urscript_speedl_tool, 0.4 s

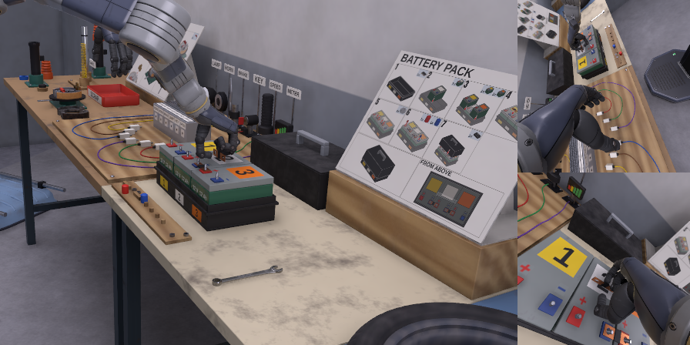R -72 434 1343, 1 100 0, 88 -1 48, 12, tips 17 28 106, 17 67 108, 6 43 74, -10 40 66, -21 39 59. L -394 283 1647, -19 97 18, -69 -26 67, 85, tips 15 3 124, 21 -97 125, 4 -97 125, -12 -98 122, -27 -94 107. Base. Camera 534, 2 32 95, 100 -6 0

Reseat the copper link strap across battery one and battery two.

speedl(in_tool([0.000, -0.022, -0.003, 0.00, 0.00, 0.00]), a=5) # right
rq_move(221) # right
set_thumb([0.000, 0.000, 0.000]) # right
set_index([0.000, 0.000, 0.000]) # right
set_middle([0.000, 0.000, 0.000]) # right
set_ring([0.000, 0.000, 0.000]) # right
set_little([0.000, 0.000, 0.000]) # right
speedl(in_tool([0.000, 0.000, 0.000, 0.00, 0.00, 0.00]), a=5) # left
rq_move(29) # left
set_thumb([0.000, 0.000, 0.000]) # left
set_index([0.000, 0.000, 0.000]) # left
set_middle([0.000, 0.000, 0.000]) # left
set_ring([0.000, 0.000, 0.000]) # left
set_little([0.000, 0.000, 0.000]) # left
set_base([0.000, 0.000, 0.000])
